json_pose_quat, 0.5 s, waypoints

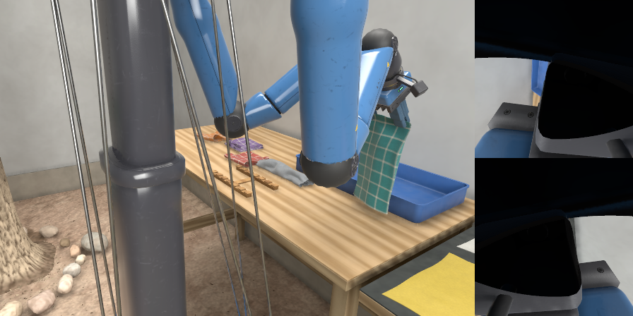R 528 -85 287, 59 -2 -80, 80 -2 59, 5. L 533 15 287, 60 -4 -80, -80 2 -60, 5. Base. Camera -299 -580 478, 52 79 -32, 84 -55 1
{"right": {"position": [0.528, -0.085, 0.287], "rotation": [0.224, 0.682, 0.661, 0.219], "gripper": 0.005}, "left": {"position": [0.533, 0.015, 0.287], "rotation": [0.211, -0.660, 0.681, -0.237], "gripper": 0.005}, "base": [0.000, 0.000, 0.000]}

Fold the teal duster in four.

{"right": {"position": [0.533, -0.084, 0.288], "rotation": [0.224, 0.672, 0.671, 0.221], "gripper": 0.000}, "left": {"position": [0.535, 0.016, 0.289], "rotation": [0.212, -0.667, 0.674, -0.235], "gripper": 0.000}}
